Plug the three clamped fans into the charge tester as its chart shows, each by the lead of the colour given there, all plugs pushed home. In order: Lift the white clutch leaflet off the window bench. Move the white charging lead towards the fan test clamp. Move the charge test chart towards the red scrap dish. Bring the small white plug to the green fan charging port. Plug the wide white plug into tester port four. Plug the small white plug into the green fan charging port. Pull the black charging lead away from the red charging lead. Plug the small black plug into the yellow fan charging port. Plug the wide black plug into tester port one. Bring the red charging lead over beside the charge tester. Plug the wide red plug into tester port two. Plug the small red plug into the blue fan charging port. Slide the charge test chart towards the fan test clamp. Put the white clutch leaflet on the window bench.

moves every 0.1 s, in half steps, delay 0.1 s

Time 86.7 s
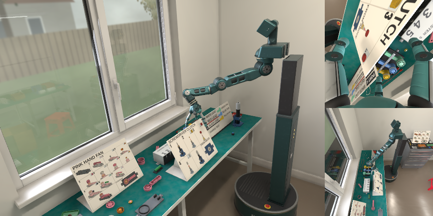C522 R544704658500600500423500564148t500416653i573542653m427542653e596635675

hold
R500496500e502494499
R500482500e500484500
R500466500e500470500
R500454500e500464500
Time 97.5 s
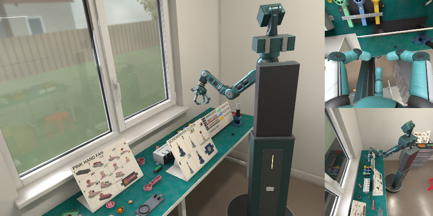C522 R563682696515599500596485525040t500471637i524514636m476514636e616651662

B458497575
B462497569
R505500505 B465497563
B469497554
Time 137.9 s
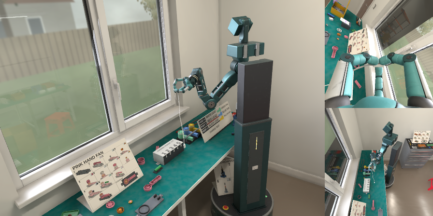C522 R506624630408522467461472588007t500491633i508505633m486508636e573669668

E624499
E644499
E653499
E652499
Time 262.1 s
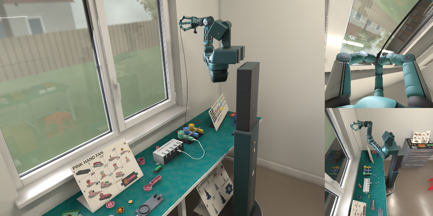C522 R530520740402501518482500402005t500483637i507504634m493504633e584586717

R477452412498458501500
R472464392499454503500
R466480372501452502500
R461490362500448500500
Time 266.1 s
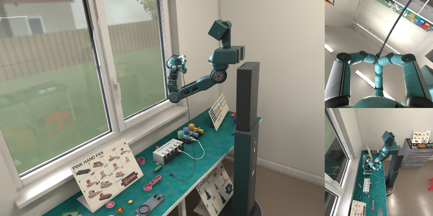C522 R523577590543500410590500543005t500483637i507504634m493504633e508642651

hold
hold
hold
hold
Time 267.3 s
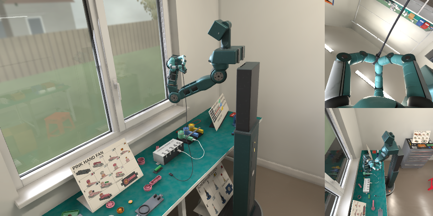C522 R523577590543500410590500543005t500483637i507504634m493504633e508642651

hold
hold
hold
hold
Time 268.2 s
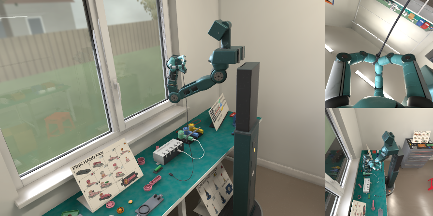C522 R523577590543500410590500543005t500483637i507504634m493504633e508642651

R509514511
R514524522
R518536533
R524550544
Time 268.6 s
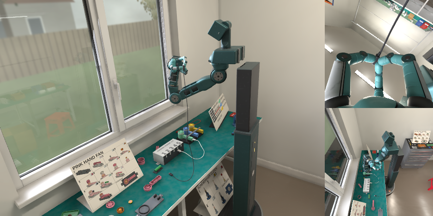C522 R525580592543500410590499543005t500483637i507504634m493504633e510645653

R527562554
R525574562501500502500
R520580565501502502500
R513584566500506500500
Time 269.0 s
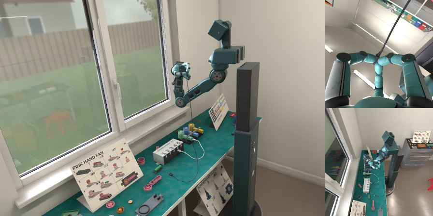C522 R529590601543500410590500543005t500483637i507504634m493504633e523659662

R511586565500512500500t500514490i493496495m505496496
R506588565501522502500
R506590565503532501500
R509590566502542499500
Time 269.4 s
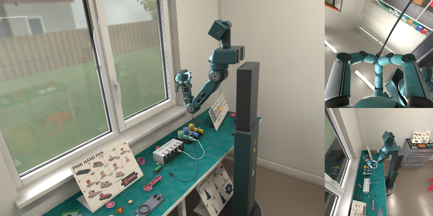C522 R532609616535499406594500535005t500483637i507504634m493504633e545675665

R511590565500548500500
R512590564501554502500
R514592563503558501500
R518592561502558499500
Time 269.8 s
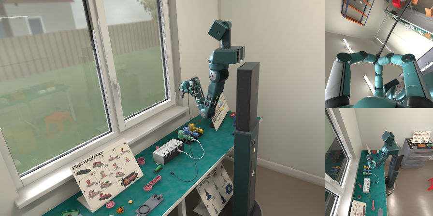C522 R533631632497499400600500497005t500483637i507504634m493504633e570687657

R521592559502558499500
R525590557501556497500
R527586554502556495500
R529580548502556492500
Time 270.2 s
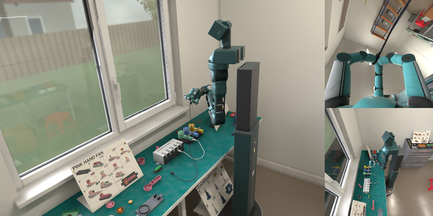C522 R537651645454500411589500454005t500483637i507504634m493504633e583691636

R529574541500554488500
R529568536499556482500
R528564535497556479500
R531562531495554475500
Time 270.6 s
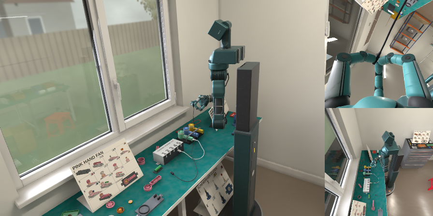C522 R542668655422505438562493422005t500483637i507504634m493504633e579690620

R534564529494552472500
R538568527491550471500
R542572527487546468500
R547574527482540467500
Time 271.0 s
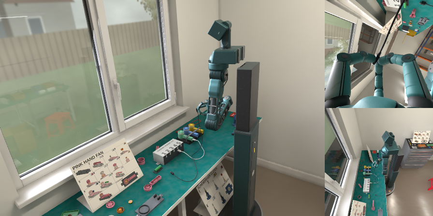C522 R549682662406519473524481405005t500483637i507504634m493504633e566687614

R551576527476536465500
R552574524471534464500
R551572522467532461500
R550568520464530463500
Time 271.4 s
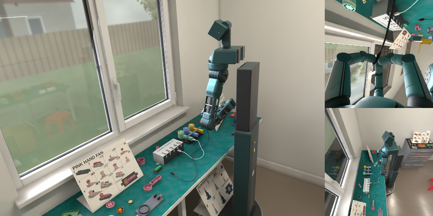C522 R560699668408540494489462408005t500483637i507504634m493504633e561686615

R554566518462530464500
R557566517459530468500
R560568513460530469500
R561568515465530469500
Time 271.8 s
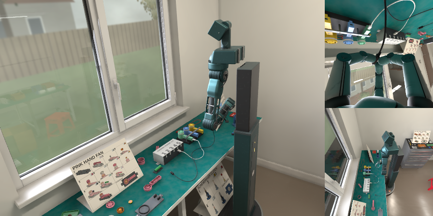C522 R572714672421561499459445428005t500483637i507504634m493504634e565687615

R561568515468530467500
R557568517473528463500
R550566520477524458500
R538566527484516454500
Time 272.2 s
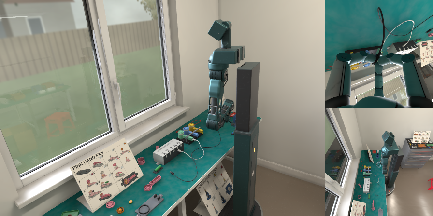C522 R585730676437578498431443454005t500483637i507504634m493504634e571688617

R524566535490508448500
R510566543496500447500
R499566548503494451500
R491564550506490458500
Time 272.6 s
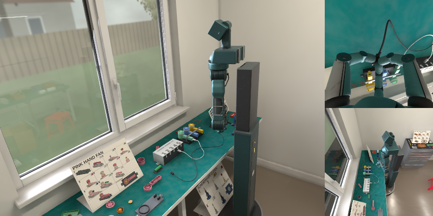C522 R592745683468595494412468464005t500483637i507504634m493504634e579689616

R486560549508488466500
R485552540509488475500
R487544530509490484500
R492530518506494490500
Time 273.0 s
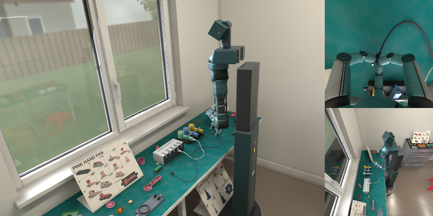C522 R590758693495600497411494455005t500483637i507504634m493504634e585690622

R496520509
R499512503
R500506500
hold
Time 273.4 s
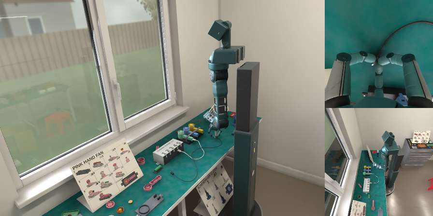C522 R589763696500600500412500453005t500483637i507504634m493504634e585691625

hold
Rt500511493i495497496m504497497
Rt500504498i498499499m501499499
Rt500499500i501500500m499500500
Rt500498500i501501500m499501500
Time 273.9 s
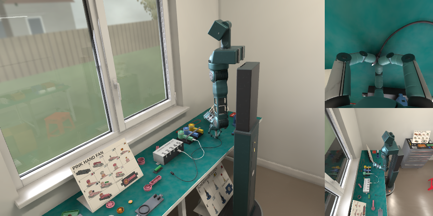C522 R589764696499600500412499453006t500483638i507504635m493504634e585691625

Rt500498500i502501500m498501500
Rt500497500i502501500m498501500
Rt500496499i506503500m494503500
Rt500497499i507504501m494504501
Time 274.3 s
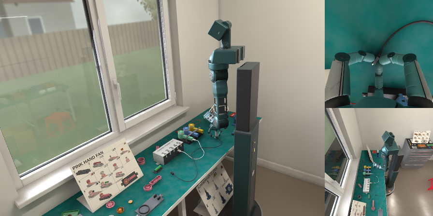C522 R589764696499600500412499453011t500480638i509505635m491505634e585691624

Rt500499499m494503502
Ri504502501m496502502
Rt500501500i502501501
Rt500501500i502501501
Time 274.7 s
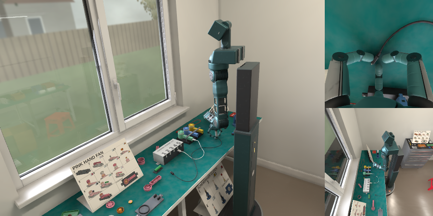C522 R589764696499600500412499453022t500477637i515509636m485509635e585691624

hold
R500500500501500497500
R500498500
hold
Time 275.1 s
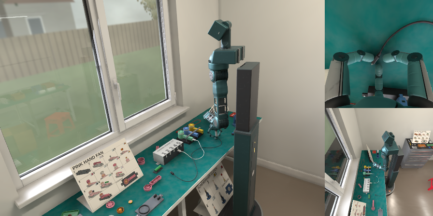C522 R589764696500600500412500453023t500478637i517510636m484509636e585691624

R502494499t500499500m498501501
R501484497
R501476497501502502500
R500472496503510505500t500501500
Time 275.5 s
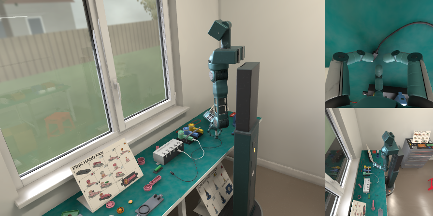C522 R589762696501600500412501453024t500478637i517510636m483510636e585691624

R501472490508520510500t500502500
R504478486513534516500
R504488482516546521500
R503492480520556523500
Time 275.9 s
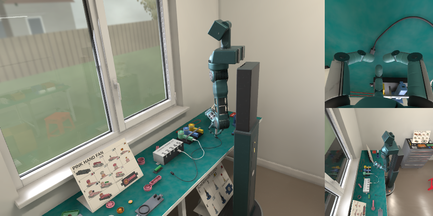C522 R589756694492599509405495471024t500479637i517510636m482510637e586690619

R502492478521562525500
R504492482521564525500
R503490485521564525500
R500488488522564527500
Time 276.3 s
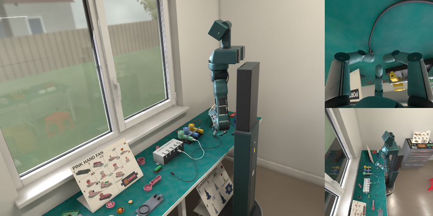C522 R590754690483594530404478514024t500480637i517510636m482510637e584688611

R500488491520564528500
R498488492518564529500
R497490495518564529500
R495490498516564530500
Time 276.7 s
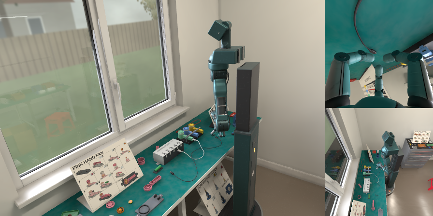C522 R590751689483585550423457547024t500480637i517510636m482510637e582686603

R493492499515562531500
R493494499513560532500
R494496501511560533500
R492496502510562535500
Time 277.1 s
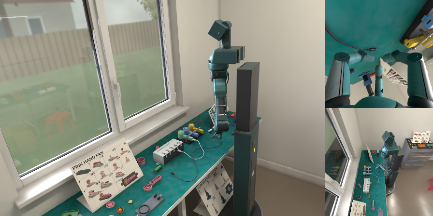C522 R588749689494575566470435570024t500480637i517510636m482510637e580684599

R490498503509562536500
R492502502506562536500
R492504502501560536500
R491506500500562537500
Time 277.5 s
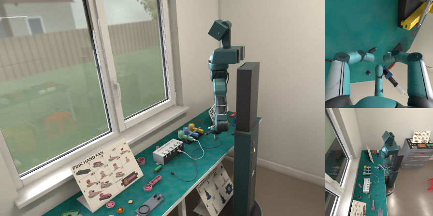C522 R587749689507571570521430569024t500480637i517510636m482510637e580683597

R494506501500562537500
R496508497498562538500
R496508497496564539500
R498510496492564536500
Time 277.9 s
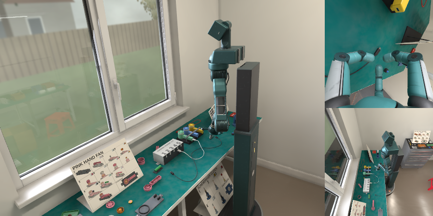C522 R586751689519576563568444548024t500480637i517510636m482510637e579683597

R500508496492562534500
R500506496493560533500
R500506496493560533500
R502506495491560533500
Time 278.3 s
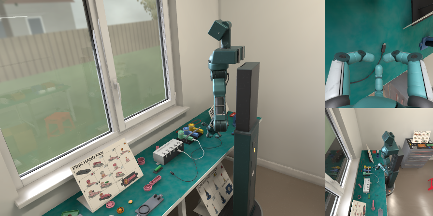C522 R586753688524584548594467511024t500480637i517510636m482510637e578683599

R503504494491560533500
R504500495491560533500
R505498497491560533500
R506496499491560533500
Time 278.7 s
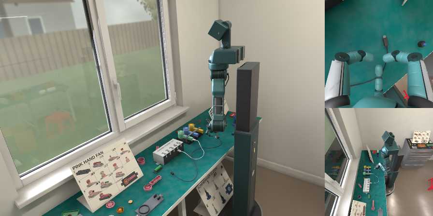C522 R586754686521592533596488474024t500480637i517510636m482510637e575684600

R506494499492560532500
R506492499493560533500
R505490502493560533500
R505490504494554531500
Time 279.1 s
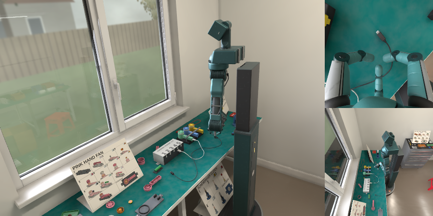C522 R587752686507598519571509430024t500480637i517510636m482510637e571684603

R505490504497546527500
R503492505499534519500
R502494504500522512500
R501496502498510505500
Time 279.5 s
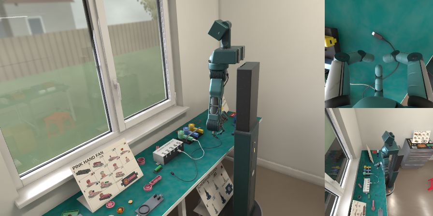C522 R588750687494599516543517412024t500480637i517510636m482510637e568685605

hold
hold
hold
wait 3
R507514508506498503500m501500500
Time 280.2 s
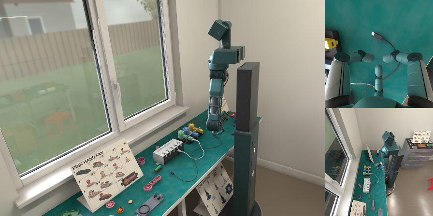C522 R588750687493599516541517410024t500480637i517510636m482510637e568685605

R517528518514494508500t500504498i496497497m505497497
R525540529520490512500t500502500i498499500m502499500
R529548536523490513500t500502498i497498498m503498498
R525546529519494510500t500506497i492496496m508496496
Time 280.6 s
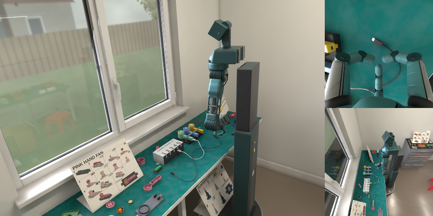C522 R591755691487596524544527414018t500482636i515508635m485509635e566687612

R516538516512496505500t500501500i499500500m501499500
R506528506505498502500t500503499i496498498m505497498
R500520500503498501500t500498502i504502503m496502503
R500512500506500503500
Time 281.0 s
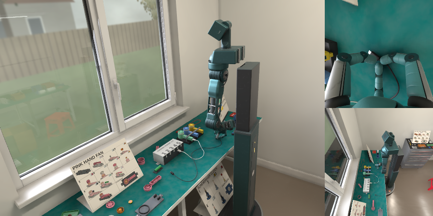C522 R594763695482593533545538419011t500485634i511506634m489506634e570689620

R498504501510500506500t500498502
R498504501507500505500i504502502
Rt500505501i498499502m502499502
R498506501500500500500
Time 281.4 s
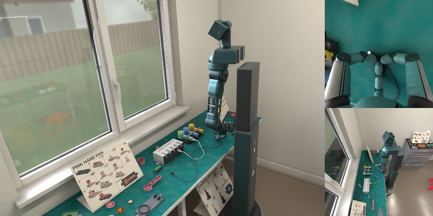C522 R594765695479590538544544421013t500483636i512507634m488507635e570689622

Rt500505500
Rt500502499i499499499m502499499
Rt500505497i494497495m506496495
Rt500509494i489494491m512493491
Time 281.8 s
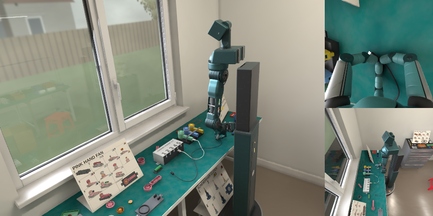C522 R594764696479590538544544422008t500488636i510506636m489506636e570689622

Rt500510493i487493489m514492488
Rt500507496i487493490m514492489
R498506501505500502500t500505498i488493491m512493490
R498506501513500507500t500504499i489494492m511494492
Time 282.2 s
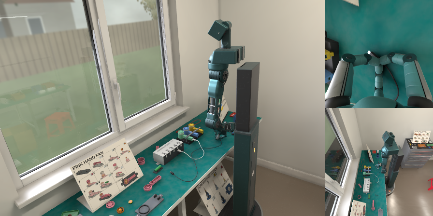C522 R594765695478590538544544422002t500493632i509505634m491505635e570689622

R498506501514500508500i490494493
R497508504t500503499i491495493m510495493
Rt500506497i487493490m513493490
Ri487492489m514492489
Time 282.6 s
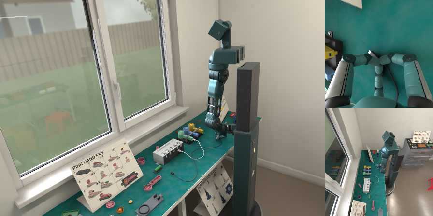C522 R594764695475586545542551425001t500494632i509505635m491505635e570689624

hold
Rt500507496
hold
hold
hold
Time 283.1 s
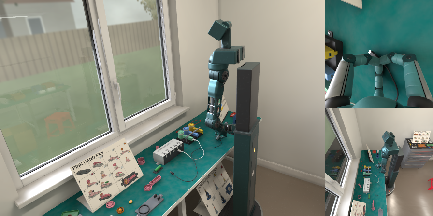C522 R594764695475586545542551425001t500494633i509505635m491505636e570690624

hold
hold
hold
hold
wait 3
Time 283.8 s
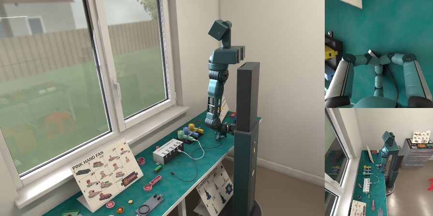C522 R594764695475586545542551425001t500494633i509505635m491505636e570690624

hold
hold
hold
hold
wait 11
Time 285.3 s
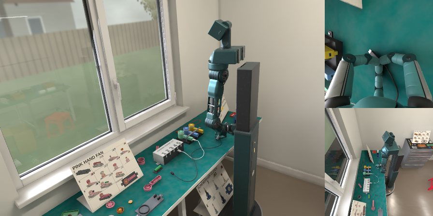C522 R594764696475586545542551425001t500494633i509505635m491505636e570690624

hold
hold
hold
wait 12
R498500501
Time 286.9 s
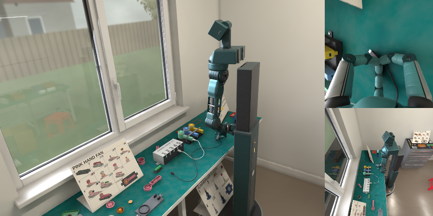C522 R594764696475586545542551425001t500494633i509505635m491505636e570690624

R499492498
R497480499503498501500i486492488m514492488
R494470501503496501500
R486460503505494502500
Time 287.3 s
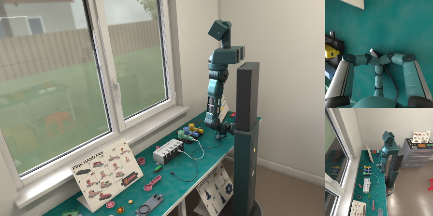C522 R594762696475586545542552426000t500494633i508505636m492505636e569689624

R478452505510490501500
R473456508513484502500
R469468510512480505500
R465486515510476506500
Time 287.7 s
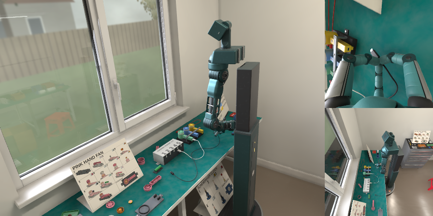C522 R589753697470582548547556432000t500494633i508505636m492505636e567689621

R460504518510474506500
R453512522507476505500
R451516523505480504500
R461512517502484504500
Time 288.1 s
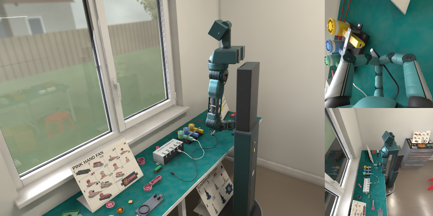C522 R580752701459578547556563446000t500494633i508505636m492505636e572690622

R474506510501490502500
R487502505501496502500
hold
hold
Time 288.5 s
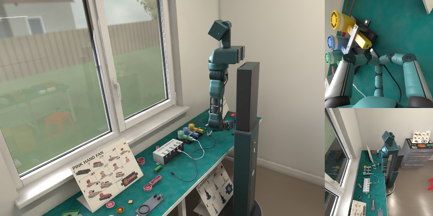C522 R574754703454577544559564451000t500494633i508505636m492505636e575690623

R500500500
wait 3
R499500503506494499500
R498500505512490500500
R498500505512490500500
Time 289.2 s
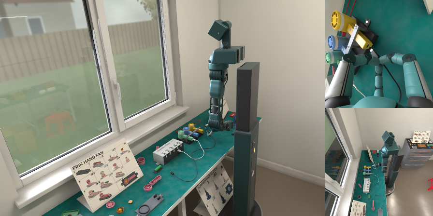C522 R574754703453576545559564452000t500494633i508505636m492505636e576690624

R500500504512490500500
hold
R498500501503498501500
hold
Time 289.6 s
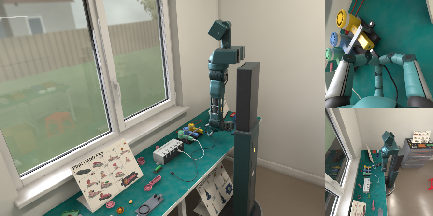C522 R574754704450572548563568462000t500494633i508505636m492505636e577691626

R500500500
hold
hold
hold
R498498501t500509494i483490486m517490486
